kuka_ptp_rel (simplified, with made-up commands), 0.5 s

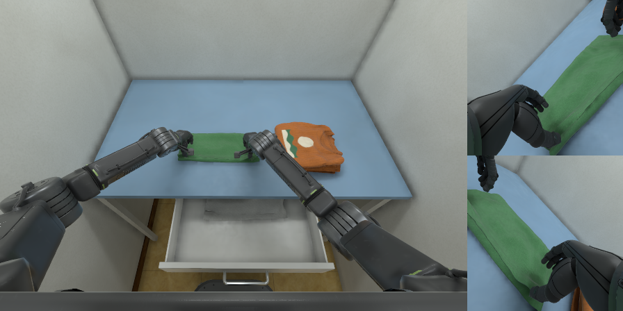R joints 32 10 -41 71 7 -53 31, 606 -56 858, 8 2 -100, 98 18 8, 43, tips 13 11 105, 18 67 106, 3 67 106, -10 68 102, -23 68 92. L joints 46 34 -69 75 28 -41 45, 614 177 861, 8 -2 -100, -98 17 -8, 47, tips 12 -9 105, 18 -69 105, 4 -69 105, -11 -69 102, -23 -71 92. Torso joints 839. Base. Head 0 54. Camera 127 1 1498, 58 0 -82, 0 -100 0

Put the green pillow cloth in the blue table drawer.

R: PTP_REL {A1 -0.34, A2 -1.52, A3 -0.26, A4 -6.25, A5 -1.30, A6 5.54, A7 0.26}
R: GRIP(47.0)
R: SET_little({little_x 0.2, little_y 1.9, little_z 0.0})
L: PTP_REL {A1 -1.74, A2 -2.87, A3 -0.19, A4 -6.34, A5 -1.73, A6 4.25, A7 -0.56}
